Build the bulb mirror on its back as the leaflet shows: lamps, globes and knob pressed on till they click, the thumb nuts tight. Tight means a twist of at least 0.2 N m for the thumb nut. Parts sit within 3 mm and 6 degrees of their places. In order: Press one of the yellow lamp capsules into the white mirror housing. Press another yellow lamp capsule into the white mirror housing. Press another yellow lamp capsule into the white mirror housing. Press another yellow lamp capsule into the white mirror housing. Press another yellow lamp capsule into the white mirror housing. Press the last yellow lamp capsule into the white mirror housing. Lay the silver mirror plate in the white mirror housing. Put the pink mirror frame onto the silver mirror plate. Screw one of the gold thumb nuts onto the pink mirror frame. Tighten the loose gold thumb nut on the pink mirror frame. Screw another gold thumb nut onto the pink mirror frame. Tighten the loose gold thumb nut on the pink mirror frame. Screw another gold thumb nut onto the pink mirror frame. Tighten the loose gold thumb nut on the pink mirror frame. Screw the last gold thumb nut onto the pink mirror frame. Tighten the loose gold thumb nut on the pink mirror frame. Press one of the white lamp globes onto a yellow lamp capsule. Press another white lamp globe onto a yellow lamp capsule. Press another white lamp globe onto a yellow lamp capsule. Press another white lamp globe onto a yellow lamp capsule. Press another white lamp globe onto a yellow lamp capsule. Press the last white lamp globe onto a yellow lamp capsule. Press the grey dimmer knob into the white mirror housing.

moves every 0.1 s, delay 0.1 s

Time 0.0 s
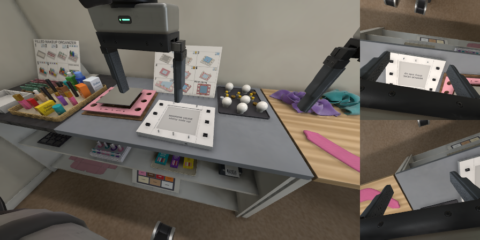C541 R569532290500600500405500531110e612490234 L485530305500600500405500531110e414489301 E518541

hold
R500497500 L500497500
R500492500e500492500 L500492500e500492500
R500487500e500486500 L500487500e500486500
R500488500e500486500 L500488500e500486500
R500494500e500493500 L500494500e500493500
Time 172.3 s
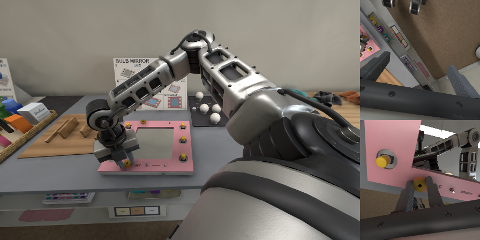C539 R453598309500600500591500542024e512516341 L419510236500600500432500427110e402488174 E452539

hold
R500500499500510500500
R500500499500518500500
R500500499500515500500
hold
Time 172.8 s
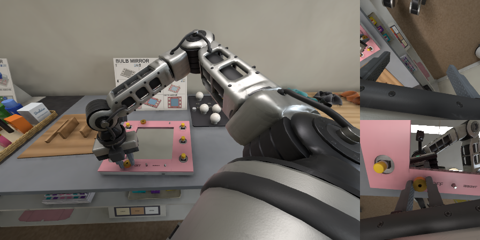C539 R454598309500600500596500526024e512516341 L419510236500600500432500427110e402488174 E452539

hold
R500500499500511500500e498496498
R500500499500519500500
R500500500500515500500
hold
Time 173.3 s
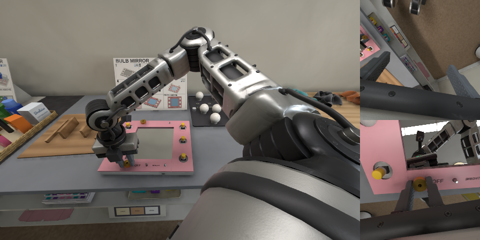C539 R454597309500600501600500510024e512514341 L419510236500600500432500427110e402487174 E452539

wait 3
R500501500
hold
hold
R500501500499502500513
hold
R500501500500501500500
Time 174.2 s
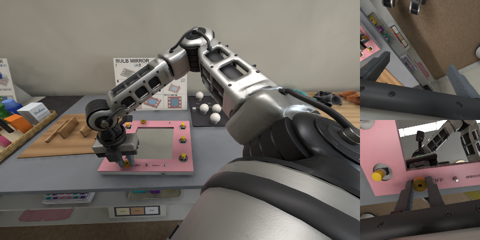C539 R454598309500600500600500508037e512515341 L419510236500600500432500427110e402487174 E452539

R500500500
hold
hold
R500490500
R500479501
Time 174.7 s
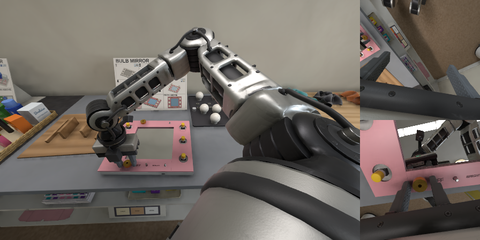C539 R454595309500600500600500507037e512514341 L419510236500600500432500427110e402487174 E452539

R502468506500498500500
R506462514500496500500
R512467526500492500500
R517477537500488500500
R520489545500485500500
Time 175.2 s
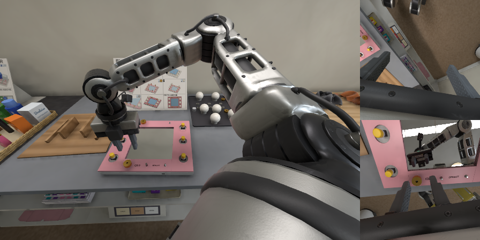C539 R458580319500600500598500519037e525509342 L419510236500600500432500427110e402488174 E452539

R521496548500484499500e534506505
R522500549500484499500e530507503
R521500549500484500500
R522501549500484500500
R522501549501484500500
